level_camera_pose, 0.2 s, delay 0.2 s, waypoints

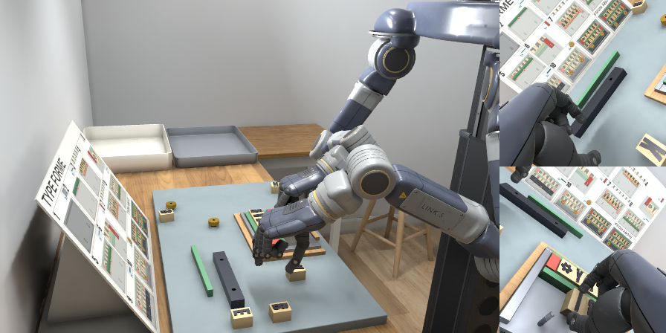R 96 463 895, -25 96 -7, -93 -26 -24, 15, tips 15 26 125, 14 69 126, 6 45 62, -10 43 56, -22 42 51. L 55 431 685, -13 99 3, 98 14 -17, 24, tips 15 -20 124, 15 -74 126, 7 -44 74, -10 -40 66, -22 -39 59. Base. Camera 518, 1 35 94, 100 -3 0
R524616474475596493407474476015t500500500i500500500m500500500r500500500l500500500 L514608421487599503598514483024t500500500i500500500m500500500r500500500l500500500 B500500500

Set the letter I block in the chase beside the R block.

R524614474474596493407473475022t500495500i500505500m500499501l501499500 L514608421486599502598514483024m500500499l500500499
